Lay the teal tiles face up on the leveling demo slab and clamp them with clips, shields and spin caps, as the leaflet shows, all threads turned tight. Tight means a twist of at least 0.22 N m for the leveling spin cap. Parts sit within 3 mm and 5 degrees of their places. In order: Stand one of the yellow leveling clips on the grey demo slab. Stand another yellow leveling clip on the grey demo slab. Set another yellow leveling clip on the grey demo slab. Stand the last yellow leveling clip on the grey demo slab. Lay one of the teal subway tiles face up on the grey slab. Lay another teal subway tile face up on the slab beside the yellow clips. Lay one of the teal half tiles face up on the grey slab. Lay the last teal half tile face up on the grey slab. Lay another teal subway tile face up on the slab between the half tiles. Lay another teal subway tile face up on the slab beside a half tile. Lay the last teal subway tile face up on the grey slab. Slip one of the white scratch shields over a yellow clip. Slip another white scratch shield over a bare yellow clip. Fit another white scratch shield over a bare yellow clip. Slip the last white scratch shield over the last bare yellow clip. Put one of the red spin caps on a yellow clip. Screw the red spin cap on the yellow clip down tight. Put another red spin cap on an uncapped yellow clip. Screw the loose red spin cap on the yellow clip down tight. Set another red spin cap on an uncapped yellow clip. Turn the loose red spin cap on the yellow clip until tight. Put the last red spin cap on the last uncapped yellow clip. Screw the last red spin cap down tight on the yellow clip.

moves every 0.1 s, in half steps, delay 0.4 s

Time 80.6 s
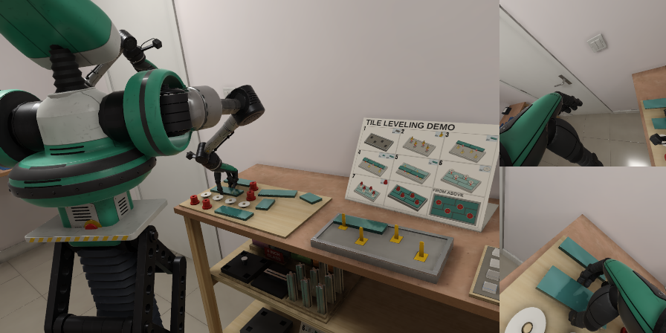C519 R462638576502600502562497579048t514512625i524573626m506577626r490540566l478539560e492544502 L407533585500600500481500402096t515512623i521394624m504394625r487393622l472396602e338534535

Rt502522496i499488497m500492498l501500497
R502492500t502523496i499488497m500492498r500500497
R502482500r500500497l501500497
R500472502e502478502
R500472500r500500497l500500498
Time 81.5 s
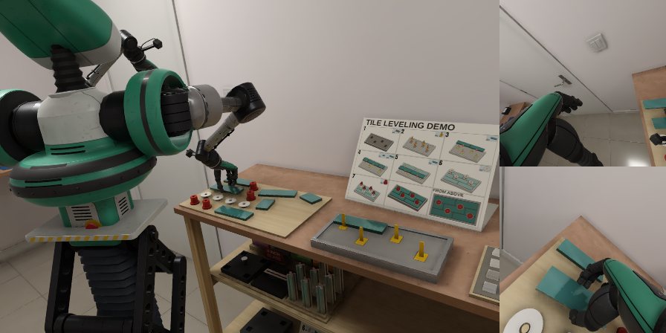C519 R462635576502600502562497579043t514514624i524572625m507572624r490540561l479539555e493542502 L408533585500600500481500402096t515512623i521394624m504394625r487393622l472396602e338534535

R500494500
R500468498r500501499l500501499
R503440495
R522428479500500502500
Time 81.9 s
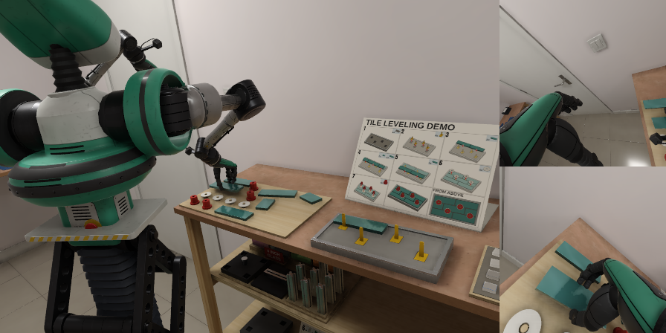C519 R462633576502600502562497579043t514514624i524572625m507572624r490540558l479540553e494540501 L407533585500600500481500402096t515512623i521394624m504394625r487393622l472396602e338534535

R544436456r499501499l500501499
R567460436501500504500
R580482423501500504500
R589496415501500504500
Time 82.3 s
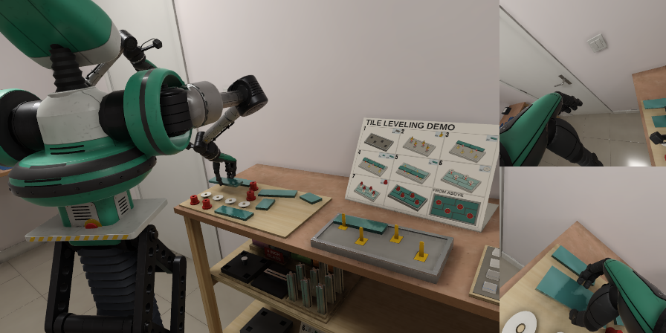C519 R463626576502600503562496579043t514514624i524572625m507572624r490541557l478541552e495537500 L407533585501600500481500402096t515512623i521394624m504394625r487393622l472396602e338534535

R587496415501500504500
R585496416501502504500
R585496416501502504500e550514374
R585496416503502504500e540524362
